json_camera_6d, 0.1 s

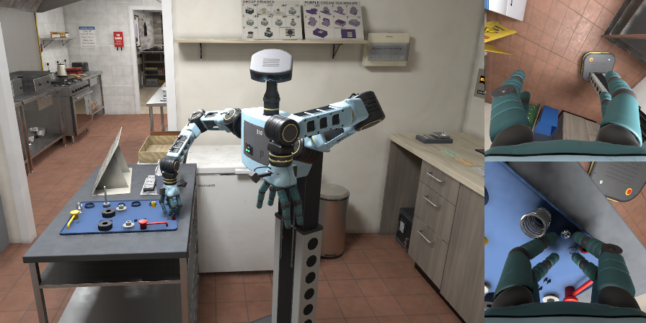R -328 226 1833, -3 96 28, 72 22 -66, 20, tips 19 -18 131, 19 18 131, -19 18 131, -19 -18 131. L 96 132 1054, -1 95 31, -50 -27 82, 112, tips 19 66 131, 19 -66 131, -19 -66 131, -19 66 131. Base. Camera 820, 1 -95 -31
{"right": {"position": [-0.328, 0.226, 1.833], "rotation": [0.697, -0.182, 0.694, 0.716, 0.220, -0.662], "gripper": 0.020, "thumb": [0.019, -0.018, 0.131], "index": [0.019, 0.018, 0.131], "middle": [-0.019, 0.018, 0.131], "ring": [-0.019, -0.018, 0.131]}, "left": {"position": [0.096, 0.132, 1.054], "rotation": [-0.865, 0.151, -0.478, -0.501, -0.274, 0.821], "gripper": 0.112, "thumb": [0.019, 0.066, 0.131], "index": [0.019, -0.066, 0.131], "middle": [-0.019, -0.066, 0.131], "ring": [-0.019, 0.066, 0.131]}, "base": [0.000, 0.000, 0.000]}

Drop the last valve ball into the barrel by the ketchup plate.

{"right": {"position": [-0.327, 0.234, 1.836], "rotation": [0.697, -0.179, 0.694, 0.716, 0.221, -0.662], "gripper": 0.020, "thumb": [0.019, -0.018, 0.131], "index": [0.019, 0.018, 0.131], "middle": [-0.019, 0.019, 0.131], "ring": [-0.019, -0.019, 0.131]}, "left": {"position": [0.096, 0.132, 1.053], "rotation": [-0.865, 0.151, -0.478, -0.501, -0.274, 0.821], "gripper": 0.112, "thumb": [0.019, 0.066, 0.131], "index": [0.019, -0.066, 0.131], "middle": [-0.019, -0.066, 0.131], "ring": [-0.019, 0.066, 0.131]}, "base": [0.000, 0.000, 0.000]}
